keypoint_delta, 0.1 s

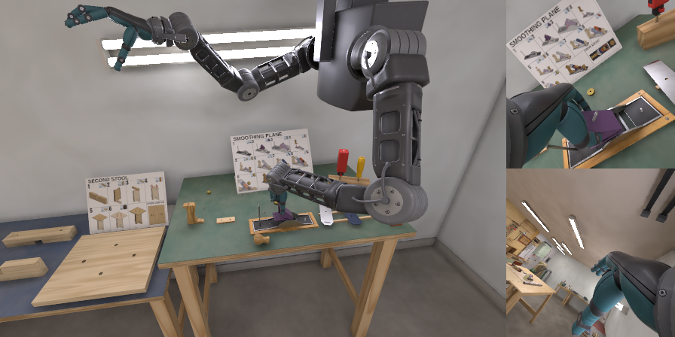R -377 -19 627, -70 57 -43, -49 -82 -30, 96, tips 15 -12 123, 21 106 124, 4 106 125, -13 107 122. L 83 594 754, 5 99 -9, 10 -9 -99, 26, tips 15 -18 124, 16 -74 125, 6 -45 63, -10 -43 56. Base. Camera 680, -3 47 88, 100 5 0

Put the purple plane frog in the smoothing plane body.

R500500500t500500500i500500500m500500500r500500500 L500501497498502522501498492t504460486i505541484m500500500r500500500 B500500500
